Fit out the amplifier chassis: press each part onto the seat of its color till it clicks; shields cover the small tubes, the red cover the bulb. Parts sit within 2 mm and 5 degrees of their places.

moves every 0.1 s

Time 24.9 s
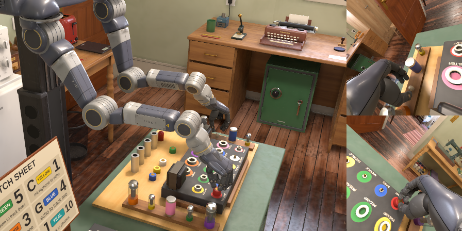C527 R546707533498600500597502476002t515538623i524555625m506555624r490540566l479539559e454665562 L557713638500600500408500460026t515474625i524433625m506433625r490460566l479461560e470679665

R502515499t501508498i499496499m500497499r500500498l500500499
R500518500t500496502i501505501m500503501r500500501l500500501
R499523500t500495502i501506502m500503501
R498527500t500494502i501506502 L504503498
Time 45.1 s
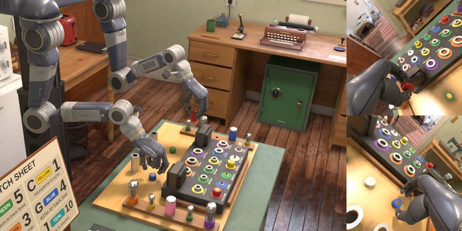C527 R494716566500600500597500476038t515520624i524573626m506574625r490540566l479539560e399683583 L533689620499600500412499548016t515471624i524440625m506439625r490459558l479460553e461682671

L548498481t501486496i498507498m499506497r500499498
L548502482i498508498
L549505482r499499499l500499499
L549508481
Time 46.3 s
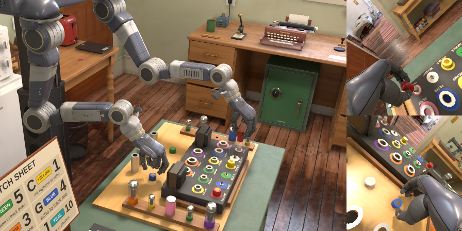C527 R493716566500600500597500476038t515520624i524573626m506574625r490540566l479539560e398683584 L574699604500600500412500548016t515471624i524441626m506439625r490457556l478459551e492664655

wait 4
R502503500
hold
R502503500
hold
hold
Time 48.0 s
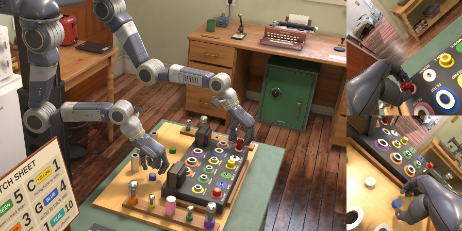C527 R494717566500600500597500476038t515520624i524573626m506574625r490540566l479539560e399683583 L574708604500600496412502548016t515471624i524441626m506439625r490457556l478459551e491666656

L504510498
hold
hold
hold
L503508499t502477492i497512495m500509496r500500501l500500501
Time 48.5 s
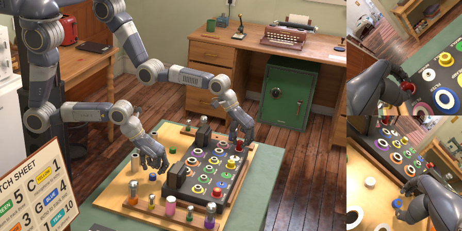C527 R494716566500600500597500476038t515520624i524573626m506574625r490540566l479539560e399683583 L574709603500600496412502548016t515471624i524441625m506440625r490457556l478459551e490666656

L502511499t504465485i496518493m500515493
L502515500t504463483i496519492m500516492
L501518500i497520491r500499499
L500521501l500500499
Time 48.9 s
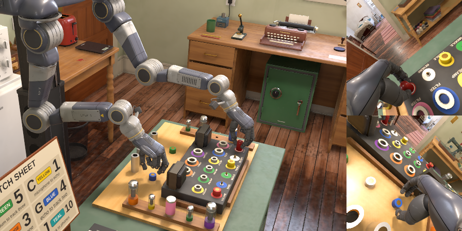C527 R493716566500600500597500476038t515520624i524573626m506574625r490540566l479539560e399683583 L574710604502600495412504548014t515470624i525441625m508439624r490457557l478458552e490666657

L500523501m498517492
hold
hold
L500522501i494518493
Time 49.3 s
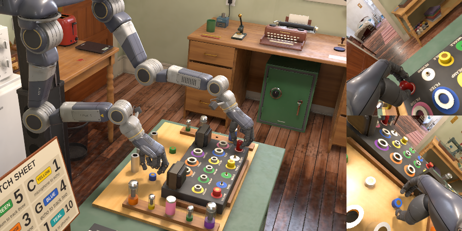C527 R493716566500600500597500476038t515520624i524573626m506574625r490540566l479539560e399683583 L574710603502600495412505548013t513469623i526442625m506439624r490457556l478458551e490667657

hold
L501521501t506467486i496517493m499516493
L502514500t505471489i498516494m499514494
L504507499t505475491i498513495m499512495
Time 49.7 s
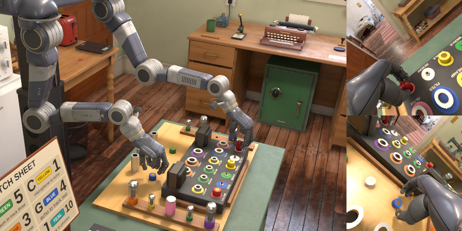C527 R493716566500600500597500476038t515520624i524573626m506574625r490540566l479539560e399683583 L574710603501600496412503548014t513470624i525442625m506439624r490457556l478458551e490667657

L505502498t504477492i496511496m499511496
L505499498t504479493i497510496m500509497
L505499498t503480494
Lt503480494i498509497m500508497
Lt503481494
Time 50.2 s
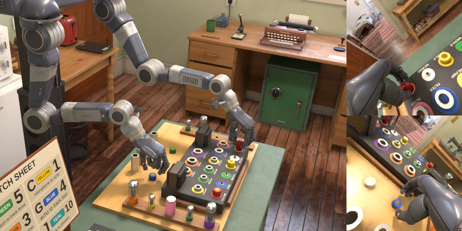C527 R494717566500600500597500476038t515520624i524573626m506574625r490540566l479539560e399683583 L574709603500600496412502548015t514471624i524442625m506440625r490457556l478458551e490666656

Lm500507497
Lt502486496i498507498m500506498
R501506500 Lt500495499i499502499m500502499
R501510500 L505502498t500501500i500499500m500499500
R501514500 Lt500502500i500498500m500498500
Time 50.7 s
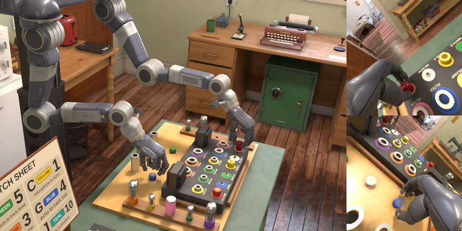C527 R494718566500600500597500476038t515520624i524573626m506574625r490540566l479539560e398683584 L574709603500600496412502548018t513473625i524441626m506439625r490457556l478458551e490666656

R501517499t500504500i500495500m500496500 L504502499t500502500i500497500m500496500
R501515499t500505500m500495500 L503496499t500503500i500496500m500495500
R502511500i500494500 L502488499i500494500r500502502l501501502
R502506500t500504500i500494500m500495500 L494478501501499501500t501507500i500488500m500491500r500501503l500501503
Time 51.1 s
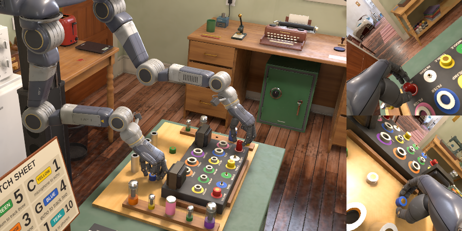C527 R493723566500600500597500476030t515524624i524569626m506570625r490540566l479539560e397682584 L574706603500600496412502548025t513475625i524437626m506435625r490457556l478459551e491666656

R501504500t500504500i500494500m500495500 L484472505502497501500t501504500i500490500r500502507l501503504
R501504499i500494500m500495500 L471474510502496500500t501503500r500500505l501501505
R501503499t500504500i500494500m500495500 L460478513501496500500r500501503
R501495500t500501500i500499500m501500500 L454485515501496501500r500500502l500500503
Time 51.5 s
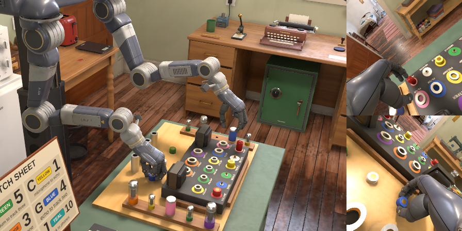C527 R494723566500600500597500476021t515526625i524562626m506564625r490540566l479539560e397682584 L562692608501600498410502543039t514480625i524426626m506427625r490459563l479461557e483672659

R501485500t500506499i499497499m500498499r500501499l500500499 L453492516502496501500r500500502l500500502
R504470499t501512497i499495498m500496498r500500497l500500497 L457499515502496501500r500500502l500500502
R507458498t501515495i499493497m499494497 L464505512502497502500
R515454495t501514496r500500497l501500497 L477509507501498502500r500501501
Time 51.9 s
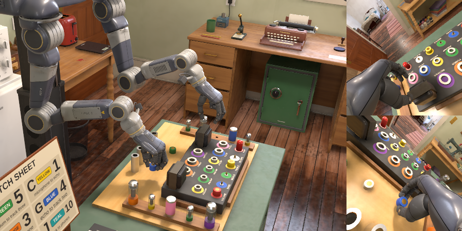C527 R494713566500600500597500476020t515528624i524562626m506564625r490540564l479539558e401683583 L544690615501600499408501538039t514480625i524426626m506427625r490459565l478461559e469679665

R524457493t501515496i498492497m500493497r500500497l501501498 L490511503r500501501
R536466489i498492498m500493498r500500497l501501498 L498509500
R545477486r500500497l500500498
R550489484r500500497l500500498
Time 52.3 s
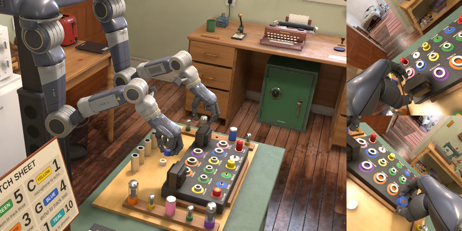C527 R508694561500600500597500476019t515528624i524562625m506564625r490540560l479540555e422682576 L539693616500600500407500537039t514480625i524426626m506427625r490460566l478461559e466680667

R552498484
R552506484r500501498l500501498
R553512484
R553517484
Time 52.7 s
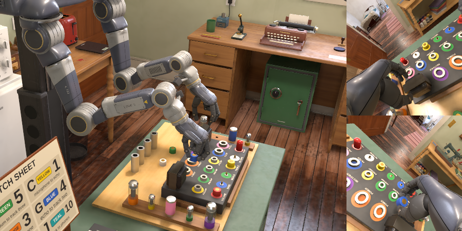C527 R530694554499600501597501476019t515528624i524562625m506564625r490540558l478541552e441676570 L539692616500600500407500537039t514480625i524426626m506427625r490460566l478461559e466680667

R551521485r500501499l500501498
R545524486
R538525488
R526521492r499501499
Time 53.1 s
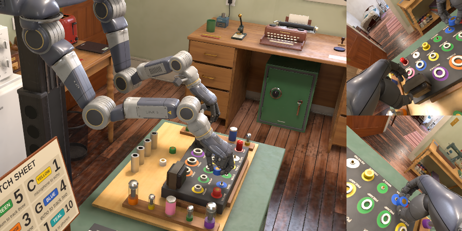C527 R549703548499600501597501476019t515528624i524562625m506564625r490541557l478542551e454667566 L539693616500600500407500537039t514480625i524426626m506427625r490460566l478461559e466680667

R515516496
R508511498
R505506499
hold
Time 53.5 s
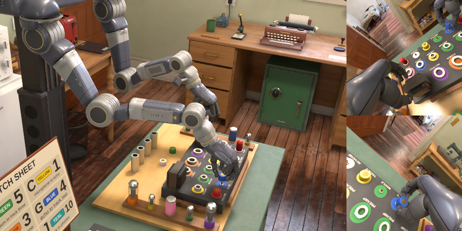C527 R552707547499600500597501476019t515528624i524562626m506564625r490542556l478542551e456665566 L539693616500600500407500537039t514480625i524426626m506427625r490460566l478461559e466680667

hold
R504506499
R505508499 L502502499
R505512500
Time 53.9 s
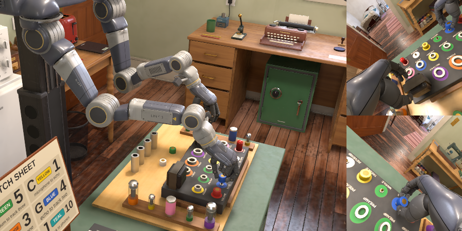C527 R552708547500600500597500476019t515528624i524562625m506564625r490542556l478542551e456665566 L539693616500600500407500537039t514480625i524426626m506427625r490460566l478461559e466680667

R504514499
R504513499
R504509499
R505506499
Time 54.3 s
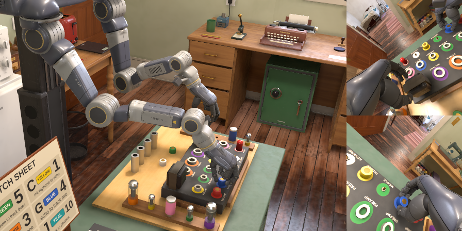C527 R552711547500600500597500476019t515528624i524561625m506563625r490542556l478542551e456665566 L539692616500600500407500537039t514480625i524426626m506427625r490460566l478461559e466680667

hold
hold
hold
R504504499t501507498i500496499m500497499
Rt500501500i500501500m500500501
